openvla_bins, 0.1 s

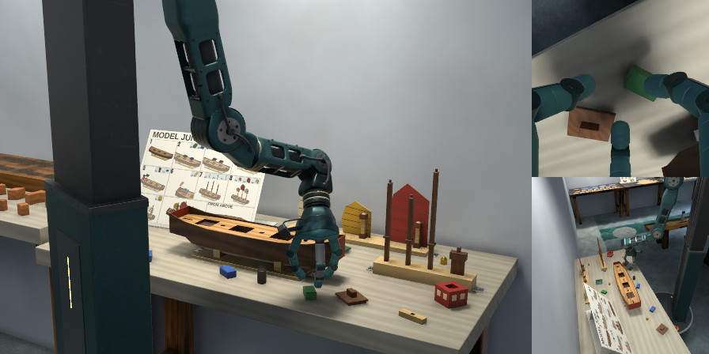R 111 218 1535, -1 97 24, -8 -24 97, 48, tips 0 -33 153, 28 16 152, -28 16 152. Base. Camera 1377, 0 -97 -24

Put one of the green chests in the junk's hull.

126 133 132 129 127 127 83 128 128 128 128 128 128 128 128 128 128 128 128
